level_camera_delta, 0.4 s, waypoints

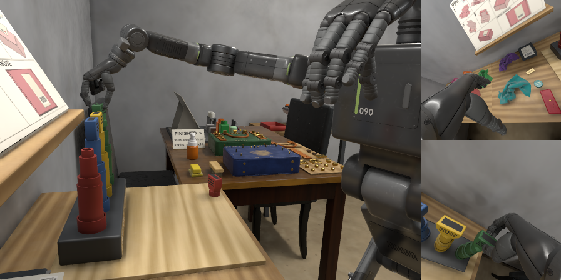R -325 117 940, -1 100 -1, -99 -1 -14, 19, tips 17 29 124, 24 63 126, 7 63 125, -10 43 56, -22 42 51. L 164 28 399, 0 100 0, 84 0 54, 96, tips 15 12 123, 21 -106 124, 4 -106 125, -13 -107 122, -28 -104 102. Base. Camera 434, 0 22 97, 100 -2 0

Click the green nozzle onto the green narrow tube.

R500523503502501499485t502537483i497478492m499482491r500500500l500500500 L498500500500500500500 B500500500
